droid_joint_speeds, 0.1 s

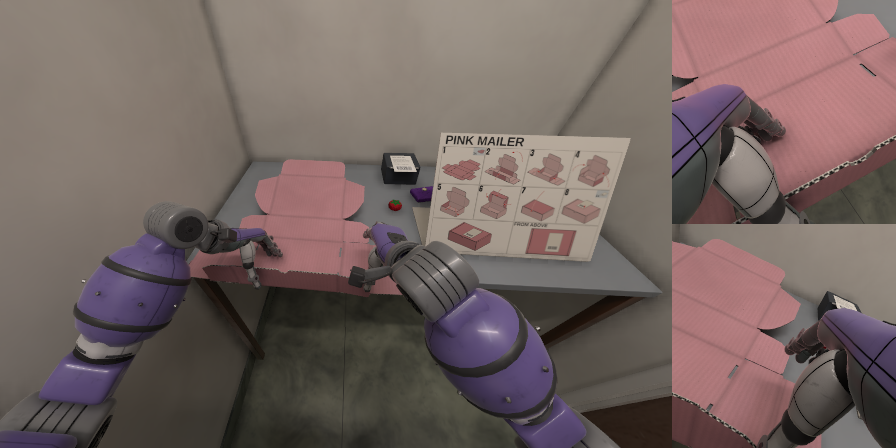R joints 49 20 -36 133 2 -90 50, 478 -47 94, 24 21 -95, 97 -4 23, 96, tips 15 -12 123, 21 106 124, 4 106 125, -13 107 122. L joints 46 31 -7 111 47 -88 21, 488 186 32, -21 -31 -93, -97 15 16, 91, tips 15 5 124, 21 -99 126, 4 -103 125, -12 -102 122. Torso joints 372. Base. Head 4 44. Camera 182 3 475, 72 5 -69, 6 -100 0

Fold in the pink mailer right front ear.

[-0.25, 0.13, -0.12, -0.17, -0.18, 0.43, 0.13, 0.00, 0.000, 0.000, 0.000, 0.000, 0.000, 0.000, 0.000, 0.000, 0.000, 0.000, 0.000, 0.000, 0.00, 0.00, 0.00, -0.03, 0.00, 0.02, -0.02, 0.05, 0.012, -0.001, -0.004, 0.000, 0.000, 0.000, 0.000, 0.000, 0.000, 0.000, 0.000, 0.000, 0.005, 0.000, 0.000, 0.00, 0.00, 0.00]
